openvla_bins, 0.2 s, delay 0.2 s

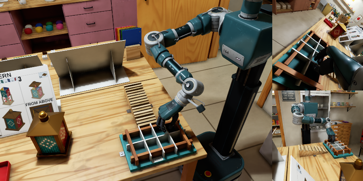R 139 168 1006, -1 78 62, -95 20 -26, 15, tips 14 32 125, 23 62 125, 6 62 126, -10 42 59, -22 41 54. Base. Camera 849, -3 -76 -64

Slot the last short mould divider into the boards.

144 103 114 128 128 128 96 129 119 127 128 137 128 128 137 129 128 128 129 128 128 129 128 128 128
